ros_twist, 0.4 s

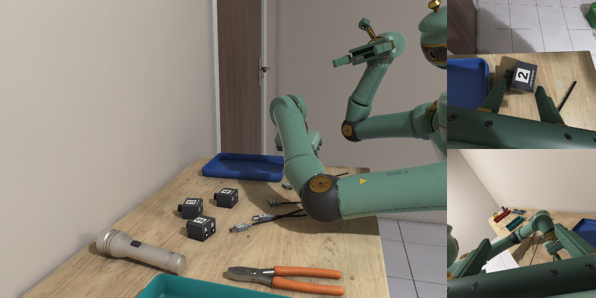R 430 -178 1110, 45 89 -12, 84 -46 -28, 110. L 548 -111 822, -17 -56 -81, -96 29 0, 50. Camera 449 946 1153, 29 -92 -26, -95 -30 -3

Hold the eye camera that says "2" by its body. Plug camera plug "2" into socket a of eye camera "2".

right_twist: {linear: {x: 0.021, y: 0.010, z: -0.042}, angular: {x: -0.12, y: -0.12, z: 0.28}}
right_gripper: {position: 0.063}
left_twist: {linear: {x: 0.016, y: 0.068, z: 0.137}, angular: {x: 0.00, y: 0.00, z: 0.17}}
left_gripper: {position: 0.050}
